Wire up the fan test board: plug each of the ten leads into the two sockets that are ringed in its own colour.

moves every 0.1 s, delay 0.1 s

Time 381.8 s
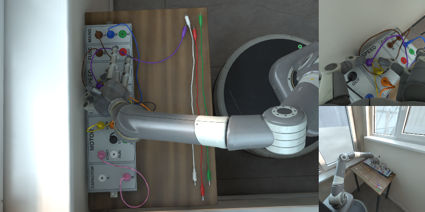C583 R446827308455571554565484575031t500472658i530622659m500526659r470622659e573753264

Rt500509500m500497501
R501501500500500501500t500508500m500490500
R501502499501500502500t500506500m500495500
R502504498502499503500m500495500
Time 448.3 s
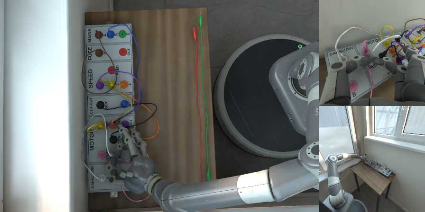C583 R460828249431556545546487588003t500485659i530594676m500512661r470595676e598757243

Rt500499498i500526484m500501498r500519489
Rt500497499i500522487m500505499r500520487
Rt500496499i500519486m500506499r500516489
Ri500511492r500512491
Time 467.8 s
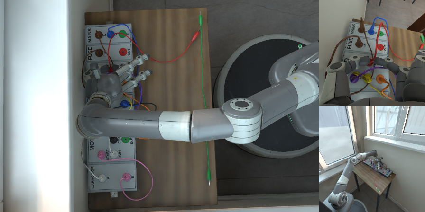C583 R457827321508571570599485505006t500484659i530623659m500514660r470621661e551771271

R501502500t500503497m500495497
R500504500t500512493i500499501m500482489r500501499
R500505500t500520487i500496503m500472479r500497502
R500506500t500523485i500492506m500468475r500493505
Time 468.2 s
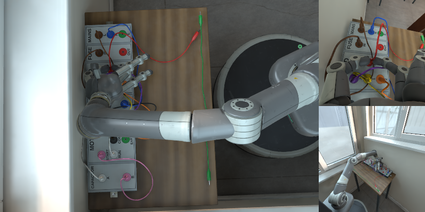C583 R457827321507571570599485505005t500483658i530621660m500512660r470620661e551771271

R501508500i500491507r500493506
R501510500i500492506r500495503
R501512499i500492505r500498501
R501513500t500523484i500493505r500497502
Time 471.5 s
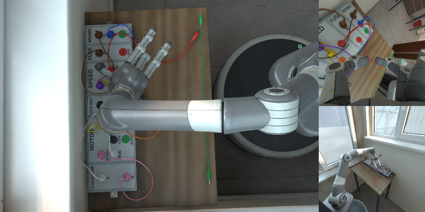C583 R480808322512575565559442557014t500480658i530624657m500518660r470623658e571745278

R529500517493478479500
R529500517493478479500
R528501518492478479500
R529500517492478479500
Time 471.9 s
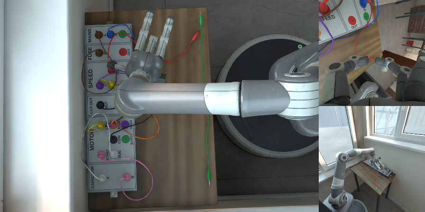C583 R492809329515577562520437575014t500480658i530624657m500518660r470623658e579738284

R529500517492477479500
R529500517492477480500
R530500519491477481500
R532502520491477480500
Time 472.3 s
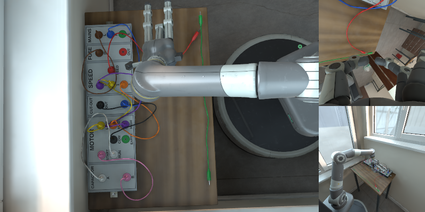C583 R505809337518580558473448581014t500480658i530624657m500518660r470623658e588732293

R533505520491476480500
R531516518490476481500
R528528517490477482500
R521540513493482486500
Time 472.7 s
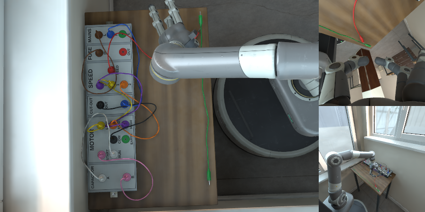C583 R519812345521582553432473568014t500480658i530624657m500518660r470623658e598727302

R514544508496489491500
R508535504498495496500
R503523502
R501511500499500501500
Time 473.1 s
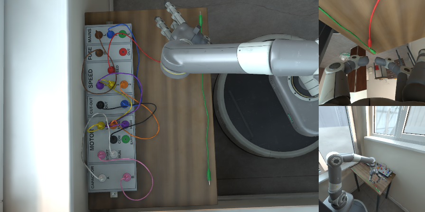C583 R526830350524582552417490555014t500480658i530624657m500518660r470623658e596727302

hold
R500500500
R500500500500500500500
R500501500
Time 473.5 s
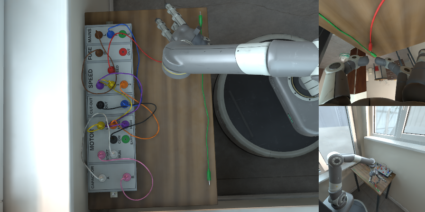C583 R526832350524583551417490555014t500480658i530624657m500518660r470623658e596728302

R500507500
R500514500
R499519500
R499520500
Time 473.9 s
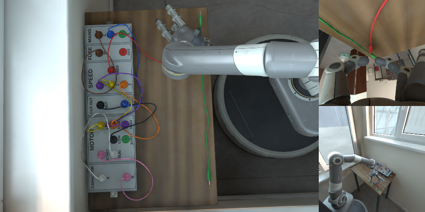C583 R526836350524582551417490555014t500480658i530624657m500518660r470623658e594728301

R500517500
R501512500
R501507499
hold
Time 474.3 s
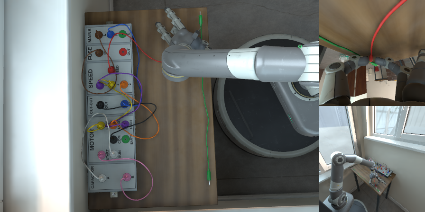C583 R526843350524582552417490555014t500480658i530624657m500518660r470623658e590730299

hold
R499500500t500504501m500495500
hold
R500500500t500504500m500495500
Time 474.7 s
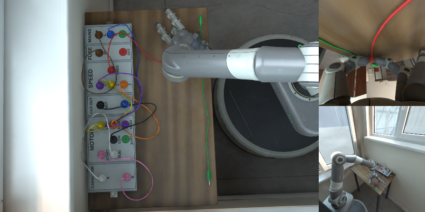C583 R526844349524582551417490555010t500482658i530624657m500516660r470623658e589730299

Rt500504500m500495500
Rt500501500m500499500
Rt500502498i500498501m500494497r500500499
R500498500t500503498i500495504r500499501
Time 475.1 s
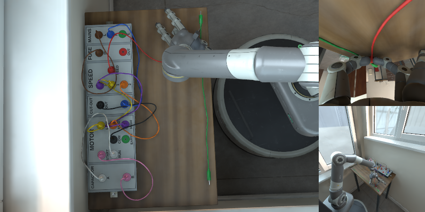C583 R526844349524582551417490555005t500484659i530624657m500513661r470623658e589730299

R500492500i500494505m500494497r500498502
R500485500m500494497r500499501
R500480501t500504498i500494505m500493497r500497502
R500480501t500505497i500492506m500492496r500495504
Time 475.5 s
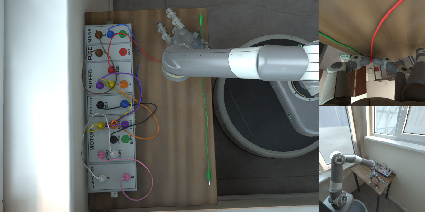C583 R526839349524583551417490555004t500484658i530618662m500512660r470620661e593729301

R500482500i500492506r500494505
R500486500t500506497i500492505m500491495r500492506
R500491500i500492505r500492506
R500496500i500492505
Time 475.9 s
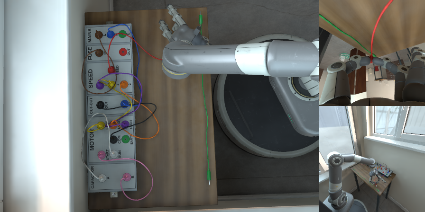C583 R526832350523583551417490555004t500484658i530609669m500512660r470613667e596727302

Ri500492505r500496502
Ri500492504r500499501
hold
Rr500496502
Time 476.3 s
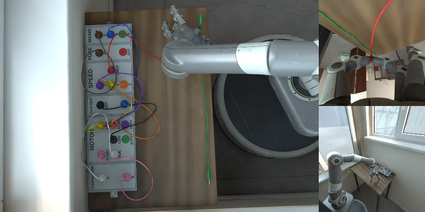C583 R526831350524582551417490555004t500484658i530601674m500512660r470607671e596727302

R498495500499500502500t500508495i500497501m500487493r500498501
R493485499496500505500t500509495m500486492r500498501
R488475498491500510500i500498501m500485492r500497502
R482469497486500515500r500496502
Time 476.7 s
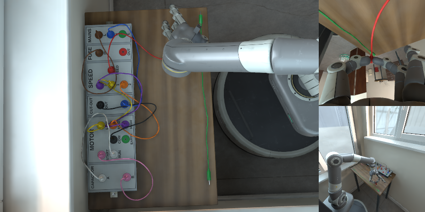C583 R525828349521585549417488555004t500484658i530596676m500512660r470605672e599727304

R478467496483500519500t500511493m500483489
R475470496481500520500t500512493m500482489r500499500
R474476495480500520500t500513492i500501499m500481488r500499500
R473482495480500520500i500503498m500480487
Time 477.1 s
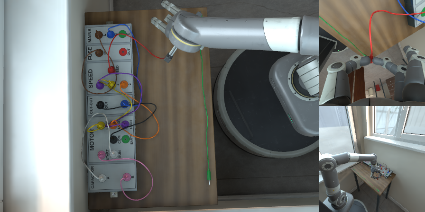C583 R515815347497596527421481559004t500484659i530595676m500511661r470601674e611724312

R472487496480501519500t500514492i500505498
R471491495479501518500t500514491i500505498m500479486
R470495495479500518500t500515491i500504498m500478486r500501499
R471497495479500518500t500515490m500477485
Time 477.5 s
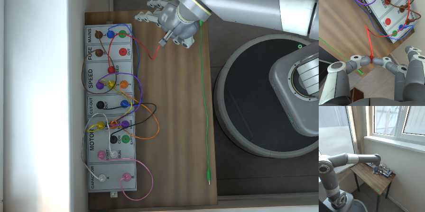C583 R502809344470595497428479566003t500484659i530600674m500512661r470600674e614723315

R471498496480500517500
R469498495479500516500t500516490m500476484
R467499494478500516500t500516489i500499501m500475483r500499500
R463499493478499516500
